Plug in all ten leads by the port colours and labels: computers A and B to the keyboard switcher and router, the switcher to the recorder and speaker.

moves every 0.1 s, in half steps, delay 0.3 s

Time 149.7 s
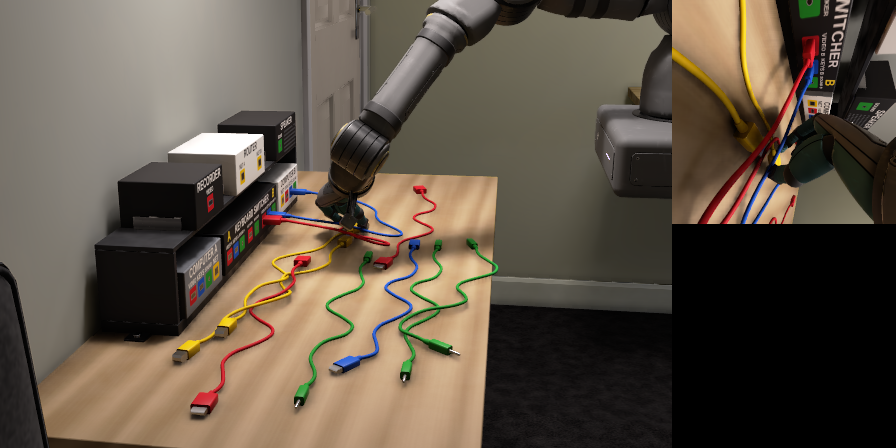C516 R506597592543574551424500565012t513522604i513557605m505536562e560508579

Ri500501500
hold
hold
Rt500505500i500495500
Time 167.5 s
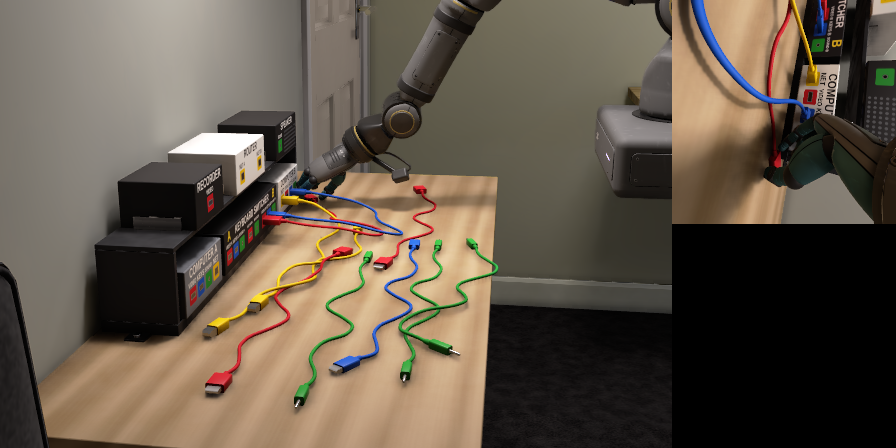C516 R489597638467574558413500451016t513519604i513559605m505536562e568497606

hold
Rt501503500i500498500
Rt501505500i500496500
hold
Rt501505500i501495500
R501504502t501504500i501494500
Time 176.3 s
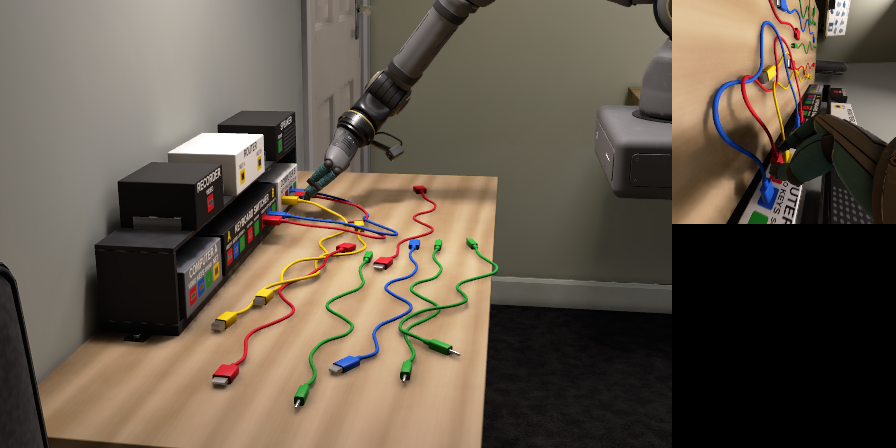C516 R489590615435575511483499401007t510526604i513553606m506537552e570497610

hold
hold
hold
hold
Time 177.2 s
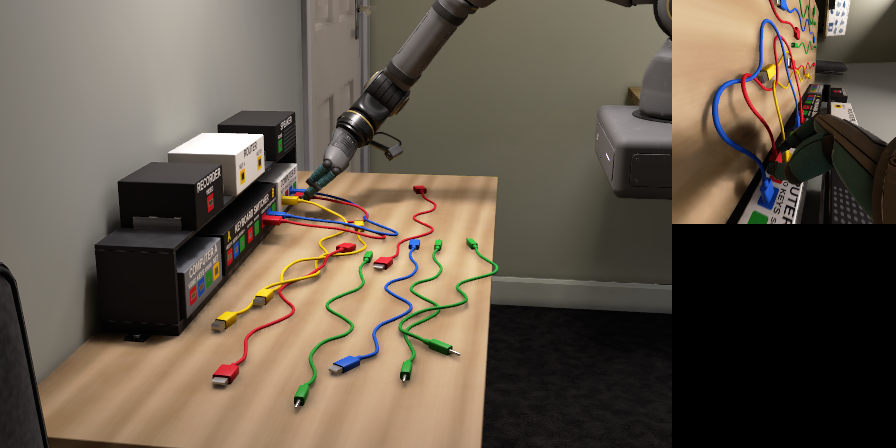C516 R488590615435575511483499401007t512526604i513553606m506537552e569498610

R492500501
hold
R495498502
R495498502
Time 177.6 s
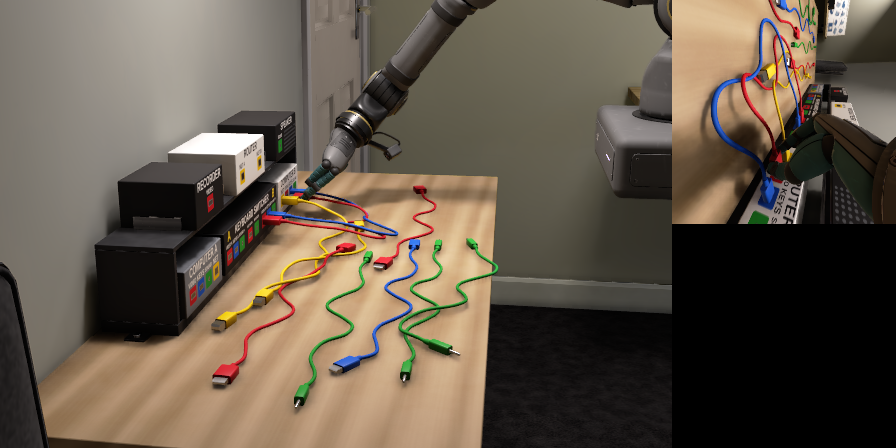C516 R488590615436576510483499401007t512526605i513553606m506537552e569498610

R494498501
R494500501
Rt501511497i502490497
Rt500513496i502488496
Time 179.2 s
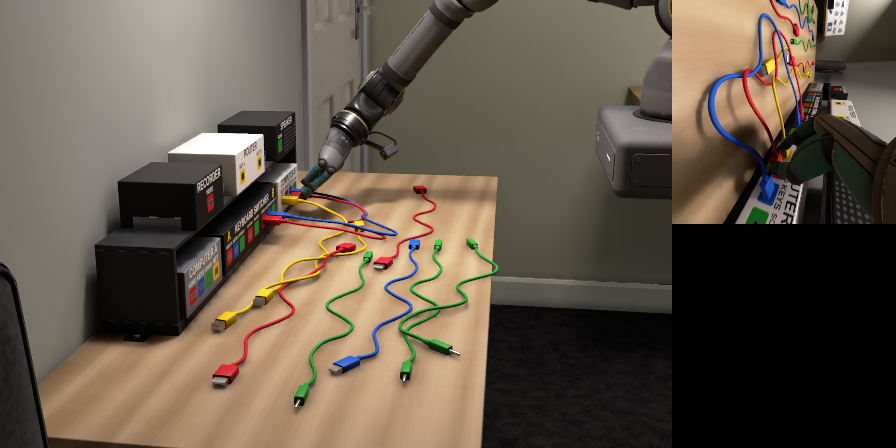C516 R486590615436576510483499401005t510527604i514552605m506537553e569500610

R489498505t508533483i505469483
hold
hold
hold
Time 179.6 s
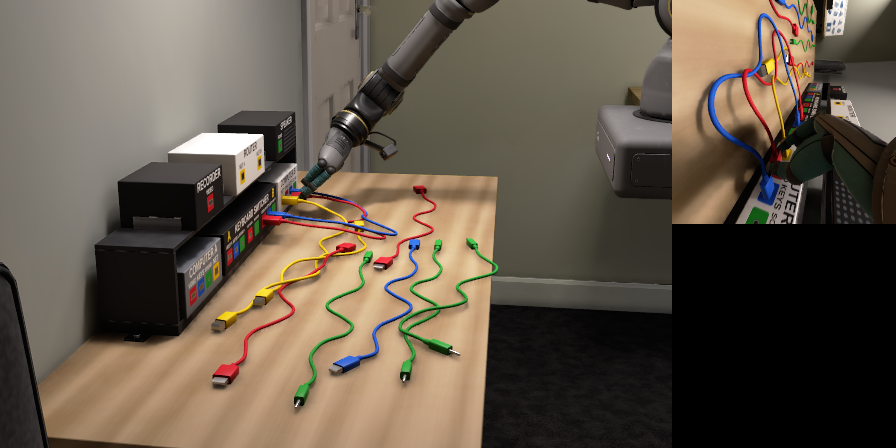C516 R486590616436576509483498401005t510527604i514552605m506537552e569500610

R488500508
R487500510
R484500509
R483500510
R480502509t504531484i505467482
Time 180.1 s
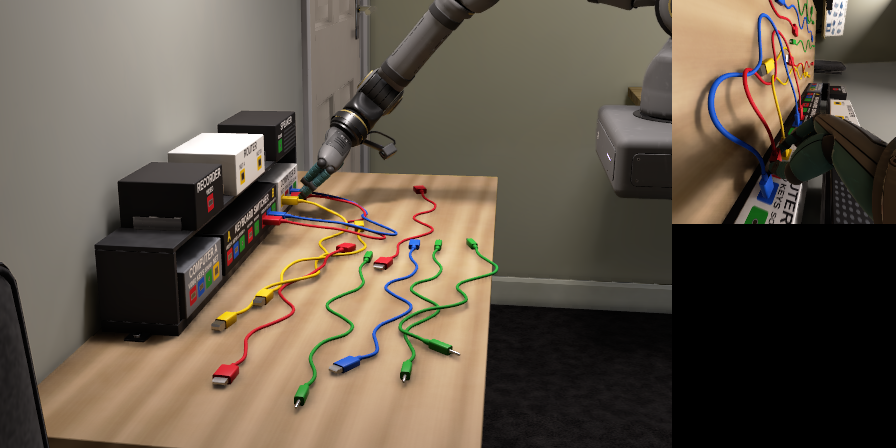C516 R486590616436576509484498401005t511527604i514552605m506537552e569500610

R482502508
hold
hold
hold
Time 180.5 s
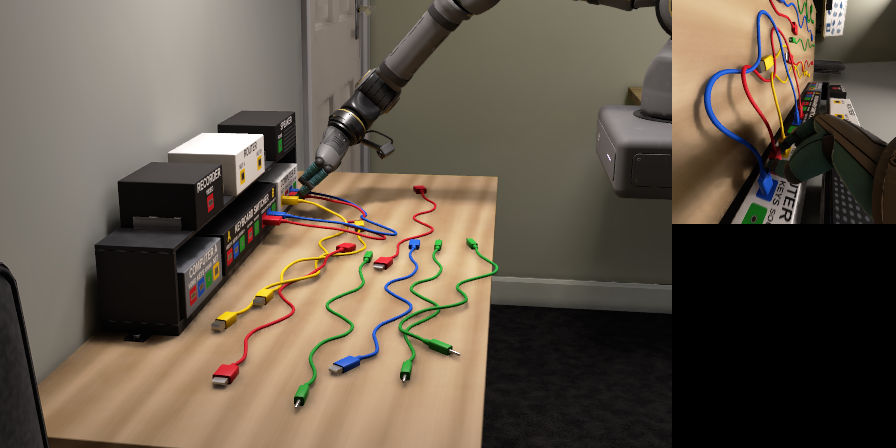C516 R485590616436576509484498401005t514528604i514553606m506537552e568501610

R485502507
R483500506
hold
hold
hold
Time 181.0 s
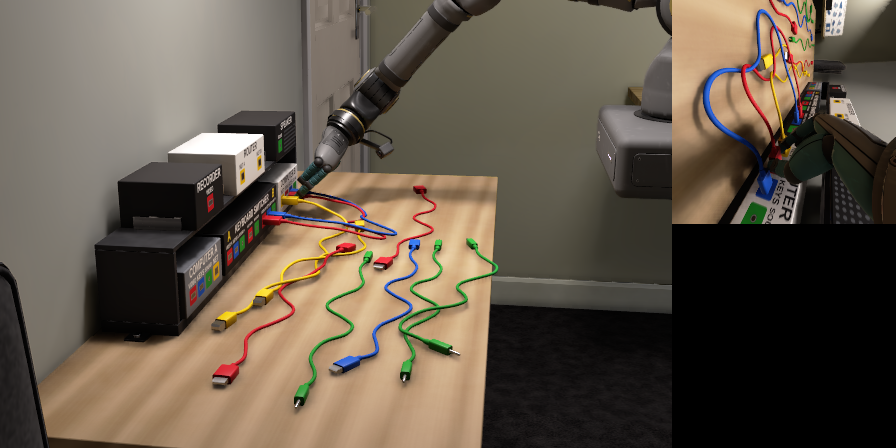C516 R485590616436576509484498401005t514528604i514553606m506537552e568502610

hold
hold
R489504505
hold
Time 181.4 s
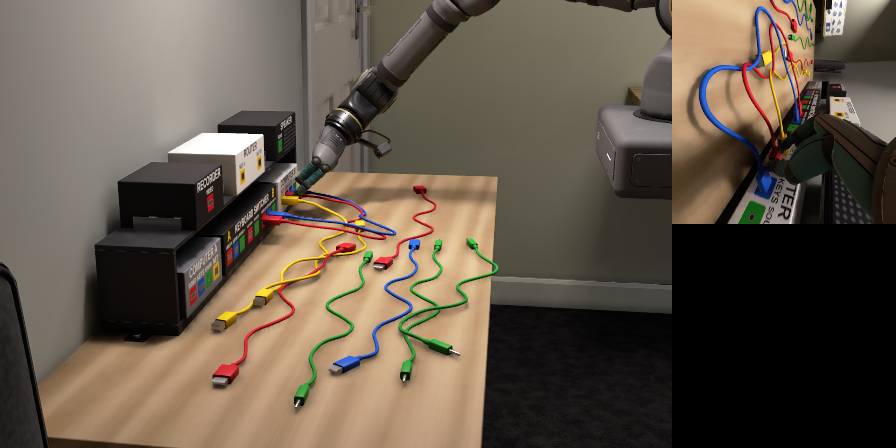C516 R484590616436576509484498401005t514528604i514553606m506537552e568502609

R488504503
R487502501
hold
R486498502
R486498504
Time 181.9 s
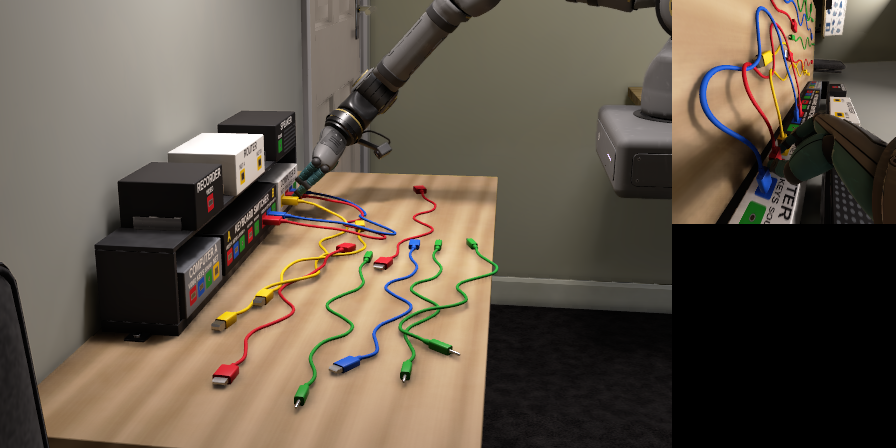C516 R484590616436576509484498401005t514528604i514553606m506537552e568502610

R487498506
R486500508
R486502508
R485502507
R485502505
hold
R486502502
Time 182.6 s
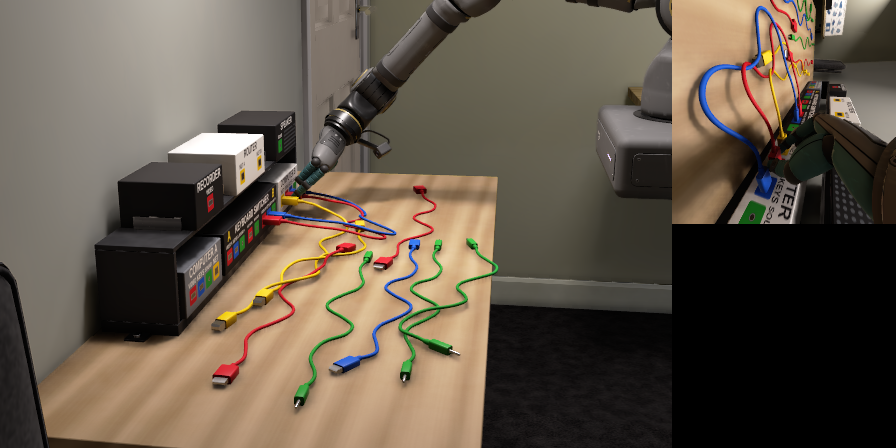C516 R484590616436576509484498401005t515528604i514553606m506537552e568503609

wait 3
R490502502t502525489i504474488
R496500502t500509497i501490497
Rt500499500i500501500
Rt500499500
Rt500498500i500502500
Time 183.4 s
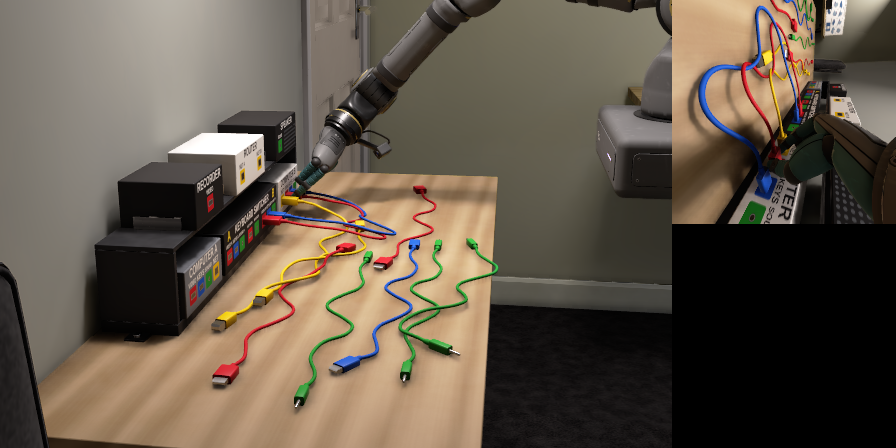C516 R484590616436576509484498401005t515528604i514553606m506537552e568503609

Rt500497500i500502500
Ri500503500
Rt499496500i500504500
hold
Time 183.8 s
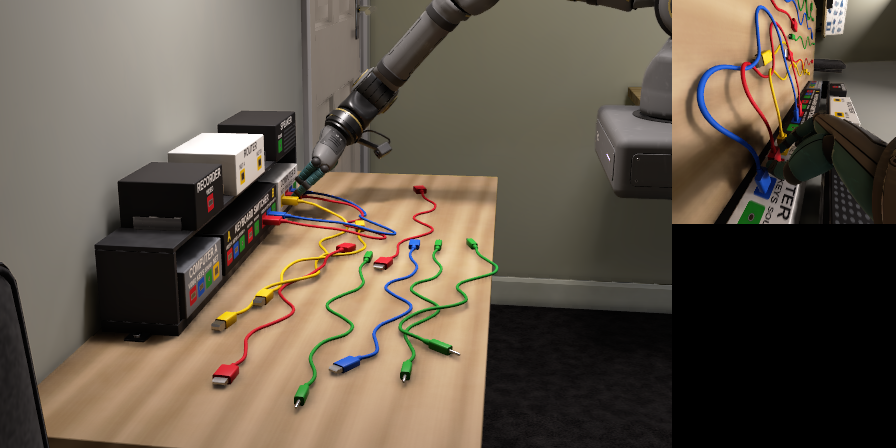C516 R484589616436576510483498401007t516526604i514554606m506537552e568502609

Rt498495500i499505500
R500496500t498494500
R506488499t498494501i499505501
R518472496t497498501i499500500m500499510
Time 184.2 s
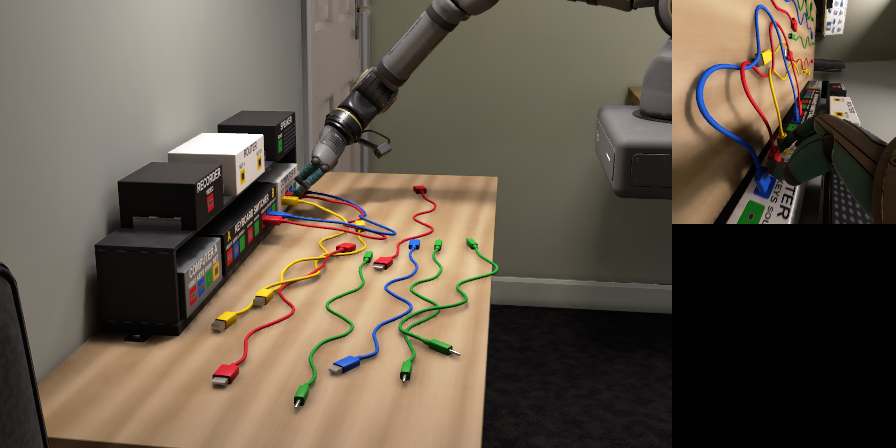C516 R484589616436576510483498401007t516526603i515555605m506537552e568502609

R529460496t498506499i500492498m500499508
R534452493t500515496i501485495m500500504
R534452493t501515496i502485496m500500498
R527462497t500494502i499506502m500500502
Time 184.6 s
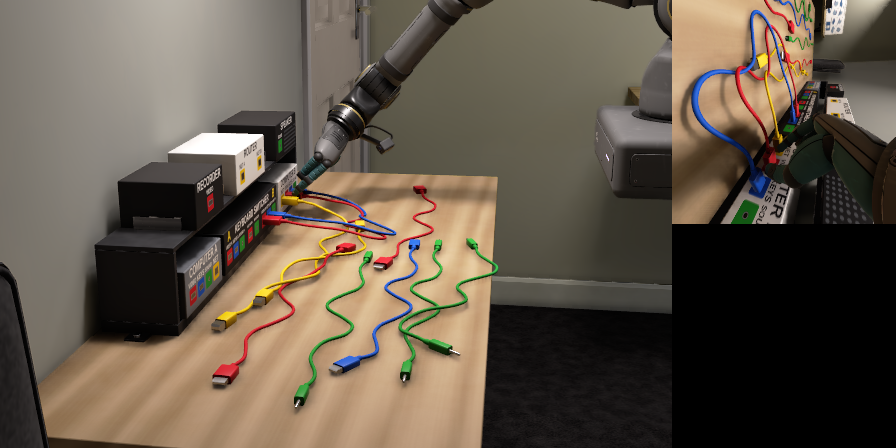C516 R485586616435576510483498401011t514523604i513557605m506536557e569499609

R519474498m500500502
R509486500t499489503
Rm499500502
hold
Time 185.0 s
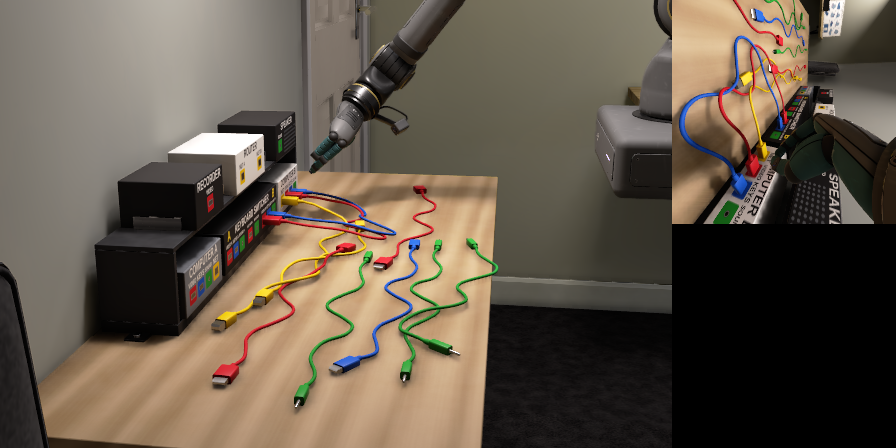C516 R491579615435576510483498401000t514534602i514546603m506536558e572488608

hold
hold
R500500500 B500501500
B501507500
B503518500
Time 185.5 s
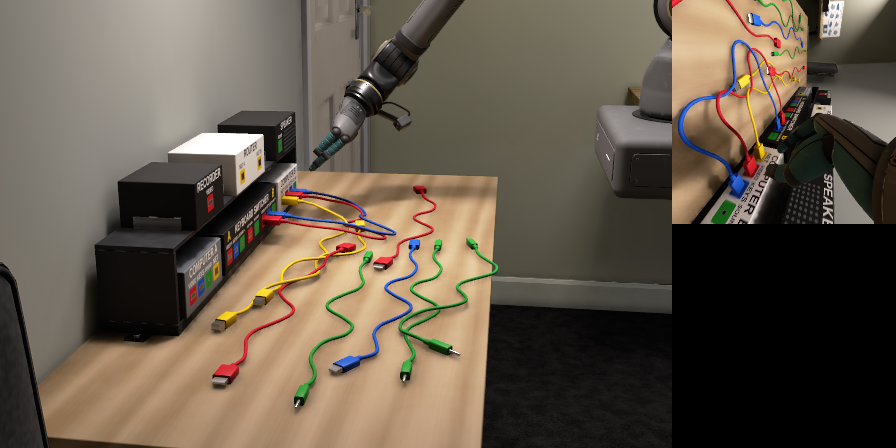C516 R492577615435576510483498401011t513523604i513555605m505536562e573486608

B506532500
B508545500
B509554501
B510560501
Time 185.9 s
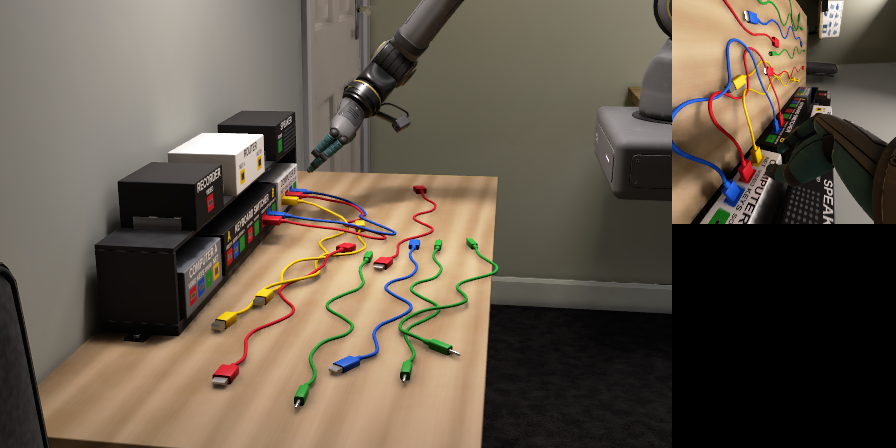C516 R491577612435576510483498401011t513523605i513555605m505536562e572486605

B511563501
B511564500
B510561500
B509555500
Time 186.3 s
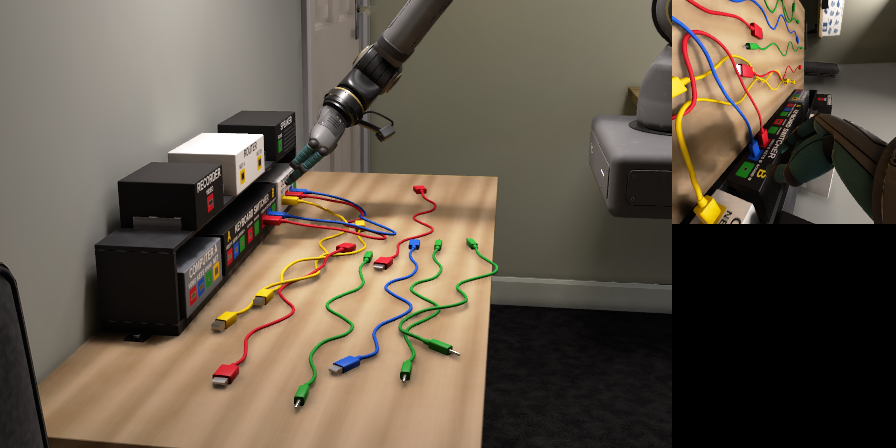C516 R482577588435576510483498401011t513523605i513556605m505536562e565486585

B508545501
B506534500
B504521500
hold
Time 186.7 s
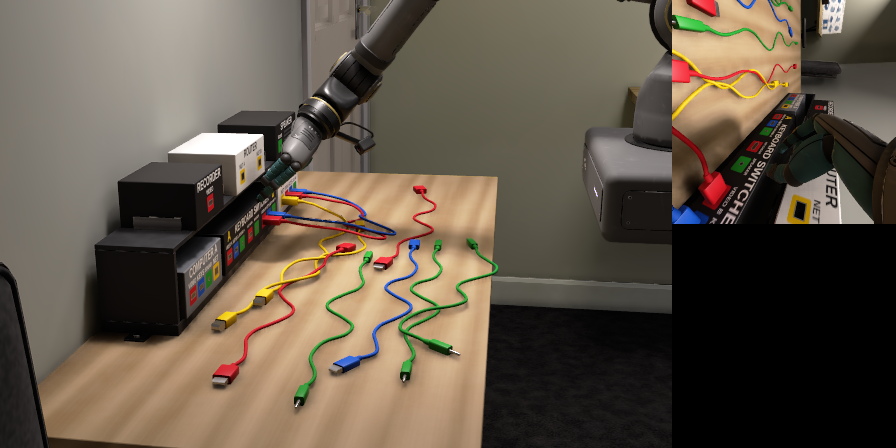C516 R474578564436576510483498401011t513523605i513556605m505536562e556486561

R502498504500500500500
hold
hold
hold
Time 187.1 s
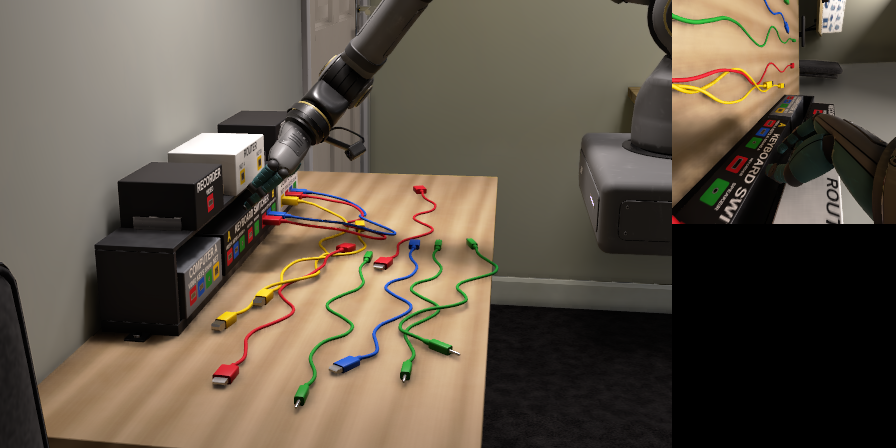C516 R471578557436576510483498401011t513523605i513556605m505536562e552486551

hold
hold
R504494500
R510486498t500501500i500499500
R523472496499502498500t500506499i500495499
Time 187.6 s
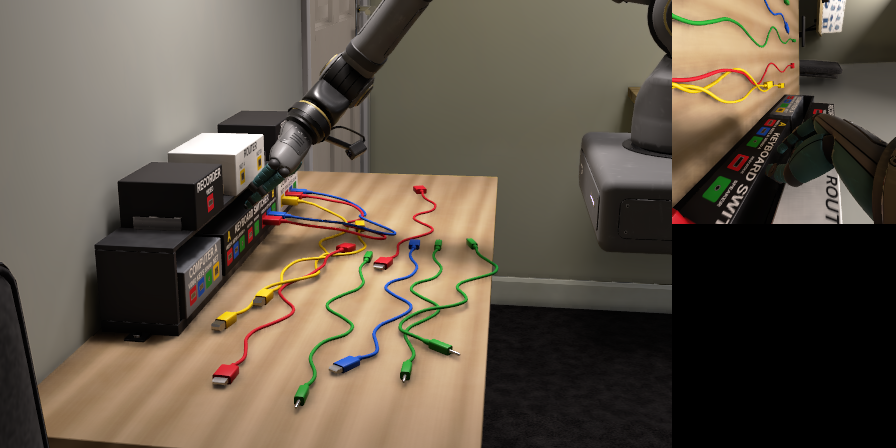C516 R471577558436576510483499401011t513523605i513556605m505536562e552486551

R531460495497508499500t500501500i500499500
R534458493491518495500
R533464491486530493500
R526474490481538493500
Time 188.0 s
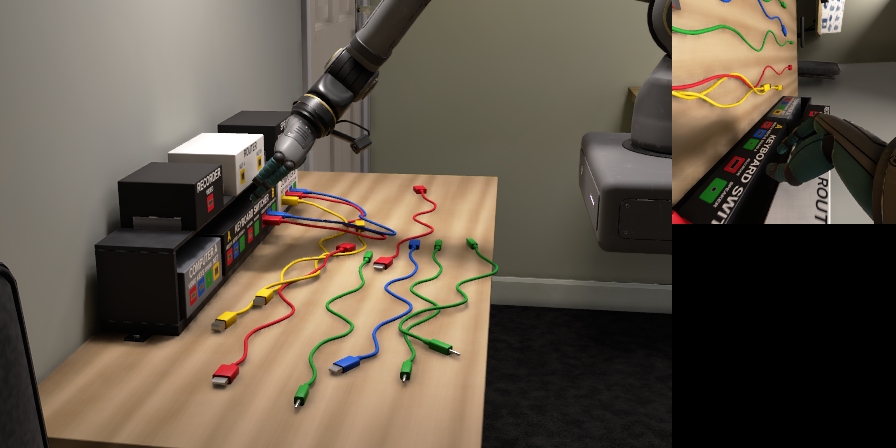C516 R473575557436576510483498401009t513524604i513554605m505536562e554484551

R521482493480540494500
R516488493478540495500
R514492496479540496500
R513496494479540496500
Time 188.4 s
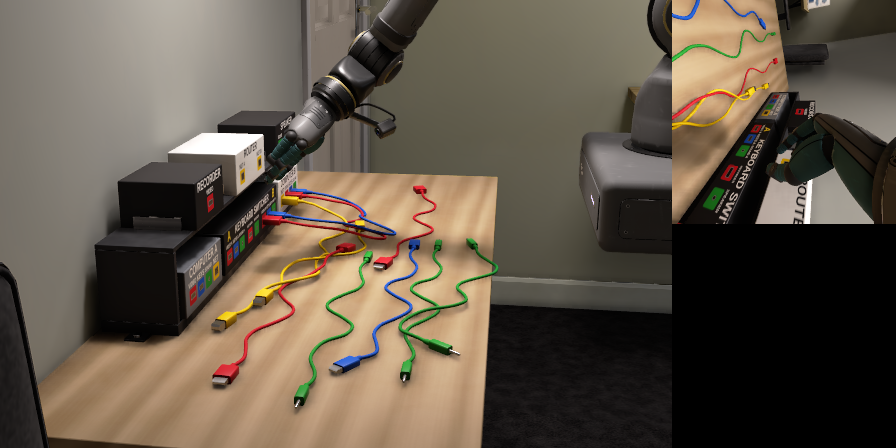C516 R479569556440579514467492406009t513524604i513554605m505536562e559474549

R512498497479538498500
R509500496478538501500
R509500496479540503500
R509500496479540503500
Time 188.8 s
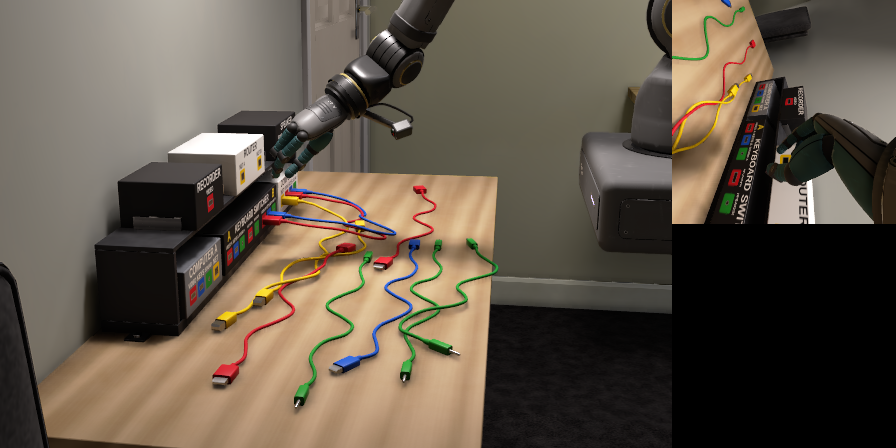C516 R482567555447583518441480421009t513524604i513554605m505536562e563470548

R510500498479540503500
R509500496480540505500
R509502496481540506500
R509502496482540508500
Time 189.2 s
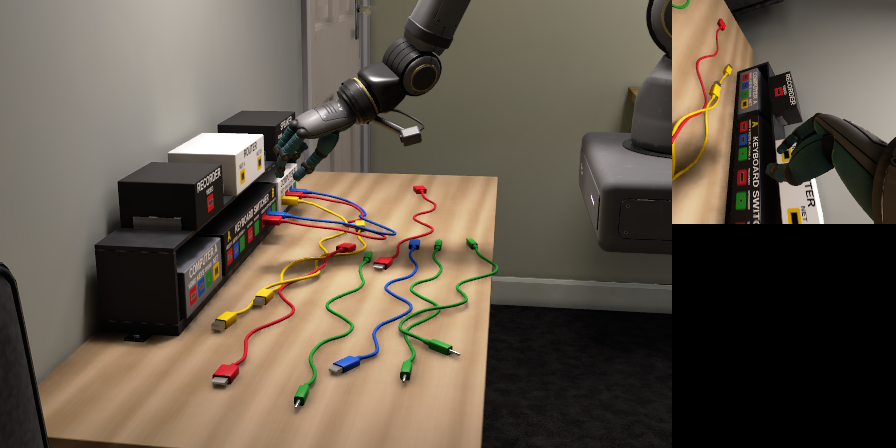C516 R484567554451585520424470442009t513524604i513554605m505536562e564468547

R508502499482540508500
R509502496484542507500
R509504496484542507500
R511504495486542508500
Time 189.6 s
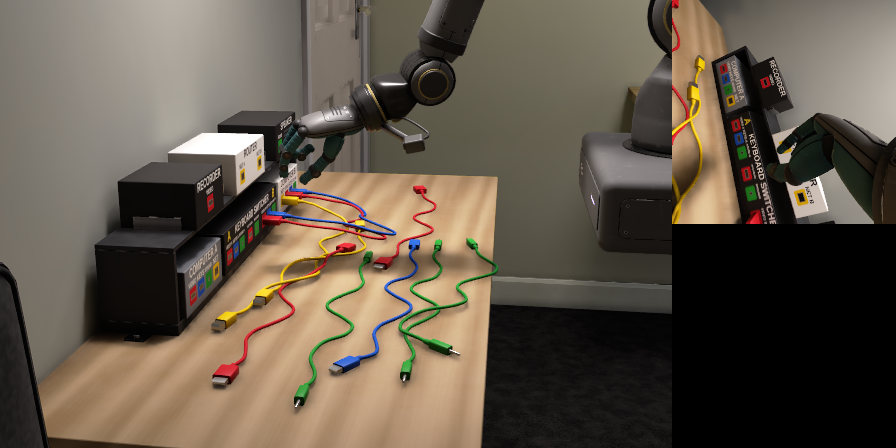C516 R486568553453586521414461466009t513524604i513554605m505536562e564467545

R509502496486542508500
R511502495487542510500
R511502495487542510500
R511504495487544510500
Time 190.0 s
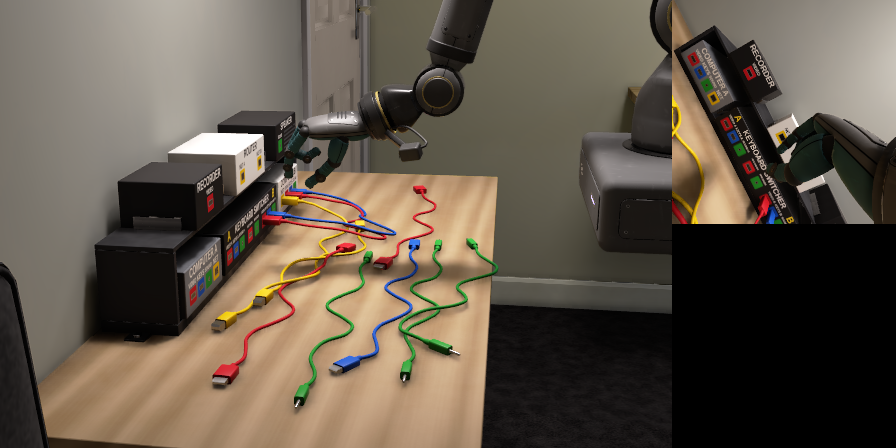C516 R488568553455586525411455494009t513524604i513554605m505536562e563467541

R509502496487544510500
R509502496489544509500
R509502496489542509500
R511504495489542509500
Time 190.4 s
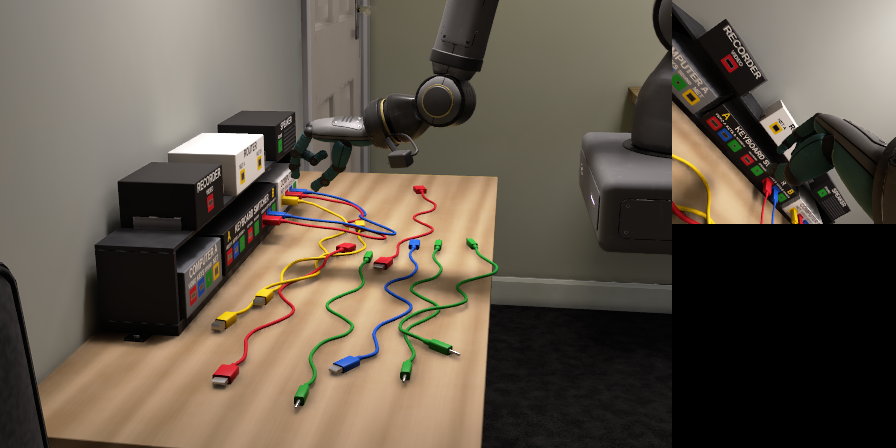C516 R490569552457585529416450522009t513524604i513554605m505536562e560468537

R511504495489544509500
R511502495492544510500
R511502495492544510500
R510504493492542510500
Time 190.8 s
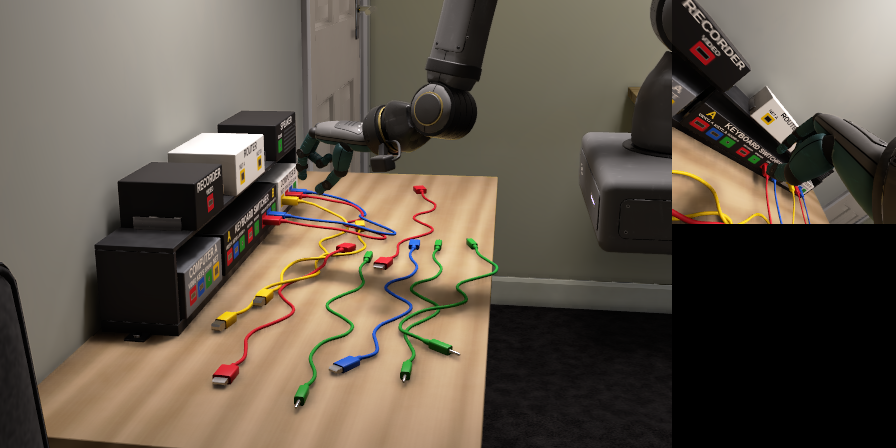C516 R492569551460585534429448546009t513524604i513554605m505536562e558470534

R509504496492544510500
R511504495492544510500
R511502495492544512500
R510502493492542512500
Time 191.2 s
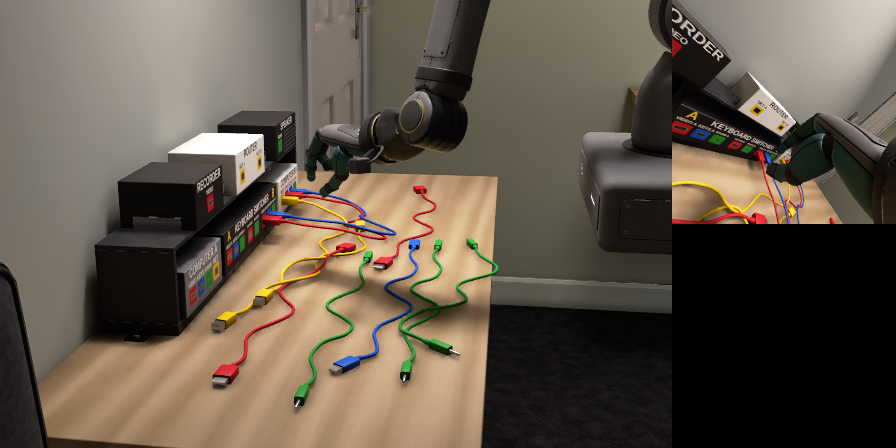C516 R494570550464585540448447567009t513524604i513554605m505536562e555472530

R508502494494542511500
R509504496494542511500
R509504496494544511500e483526501
R509502496493544514500
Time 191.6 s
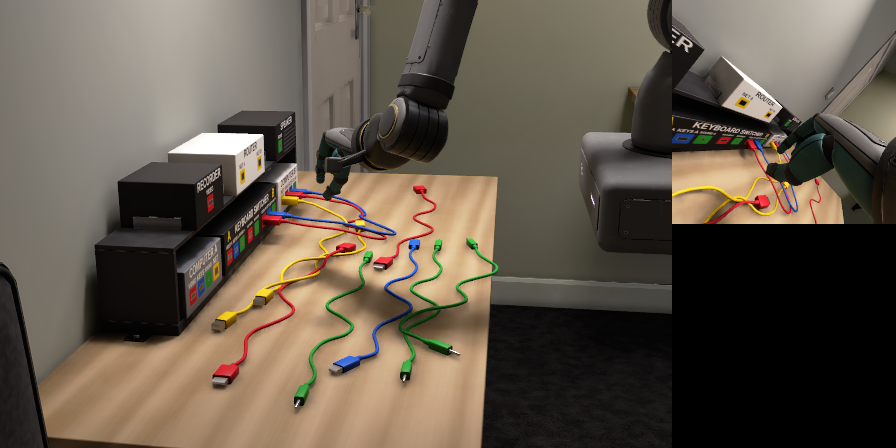C516 R496570549470584545472447580009t513524604i513554605m505536562e552476528

R509502496493542514500
R509502496494542516500
R509504496496542515500
R509502496496542515500
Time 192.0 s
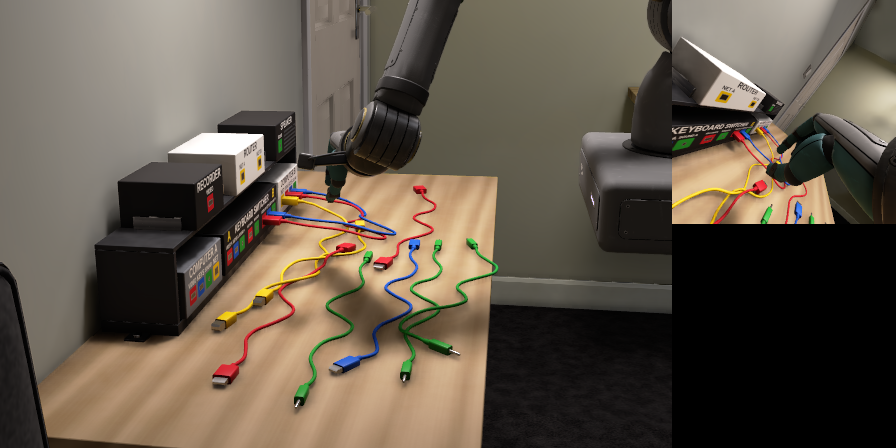C516 R498571548476584549500449586009t513524604i513554605m505536562e549481528

R511504495496542515500
R509502496496542515500
R509502496497542517500
R509502496497540517500
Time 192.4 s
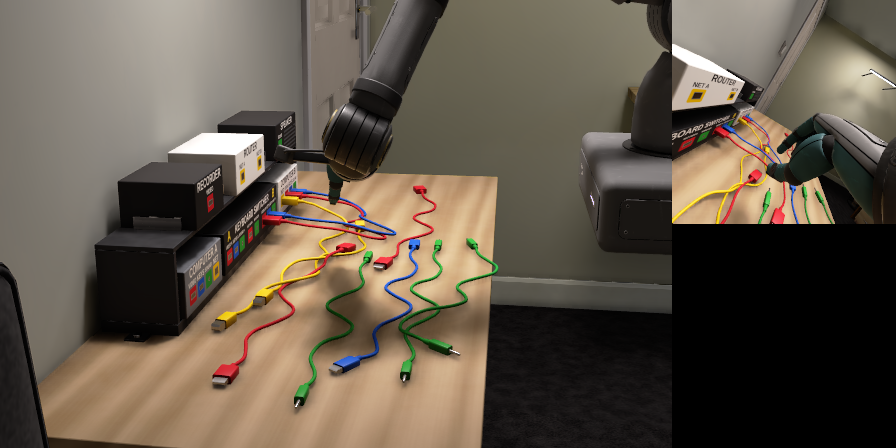C516 R500572547481583552528453584009t513524604i513554605m505536562e546485527

R509502496497540519500
R509504496497540519500
R509502496500542520500
R509502496500540520500
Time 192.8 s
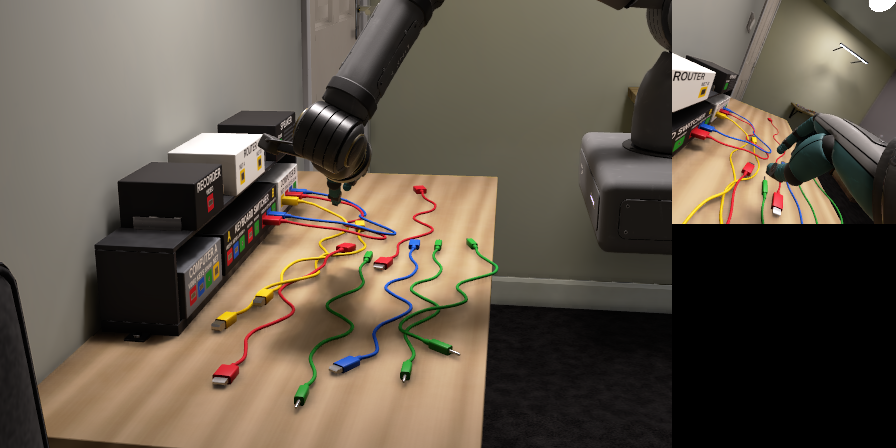C516 R502572546487583555553459574009t513524604i513554605m505536562e544489527

R507502497503540521500
R507504497503540521500
R507504497503540521500
R509504496503540521500
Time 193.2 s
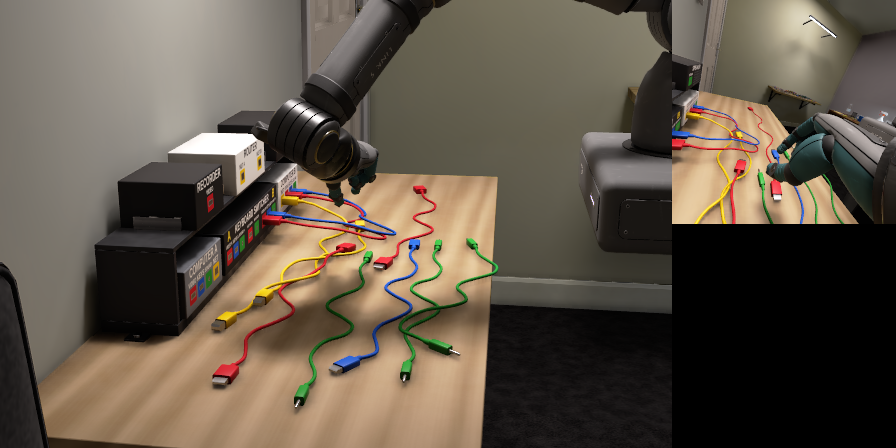C516 R503573545491582557573467560009t513524604i513554605m505536562e543493527

R509504496505540520500
R507504497507540521500
R507506497509540520500
R507508497511540519500
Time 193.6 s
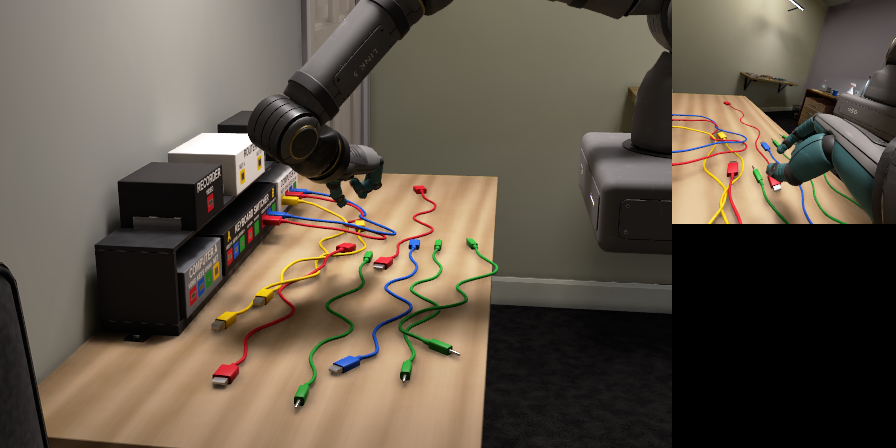C516 R505573545495580560589477539009t513524604i513554605m505536562e542496528

R507510497510540517500
R507514497512538517500
R507518497513538514500
R505526498512534512500
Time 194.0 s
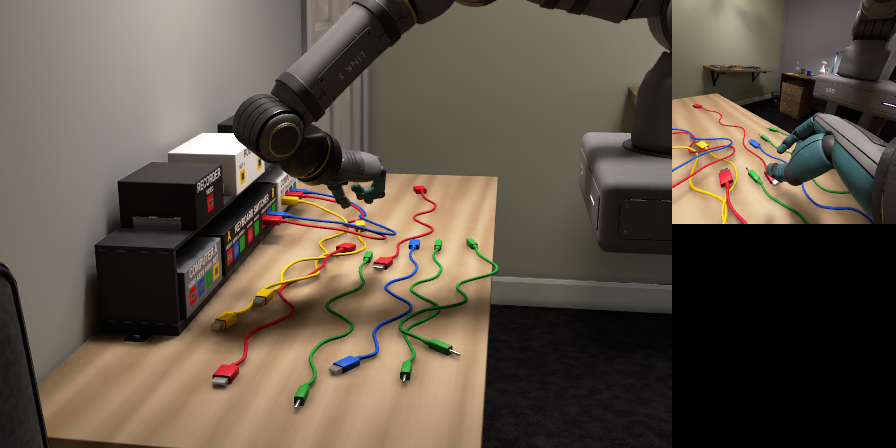C516 R506574544501576565598487514009t513524604i513554605m505536562e541499528

R504532498509528511500
R502530499505516506500
R502522499
R500512500
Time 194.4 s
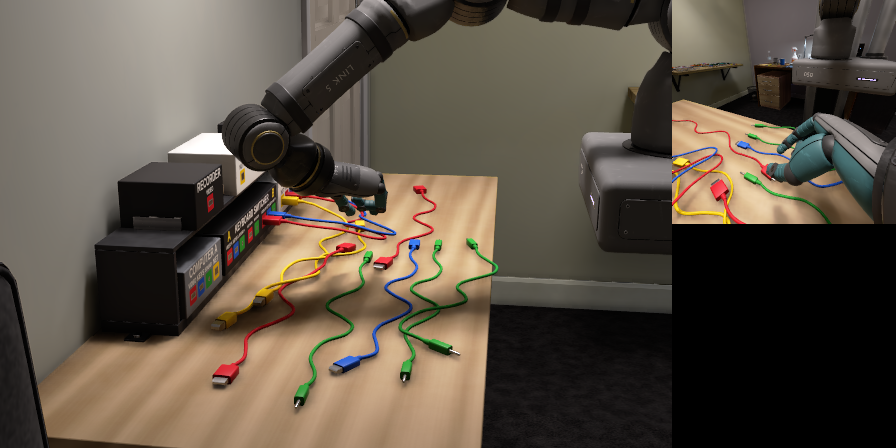C516 R508578543511571570599498487009t513524604i513554605m505536562e540505528

hold
hold
hold
hold
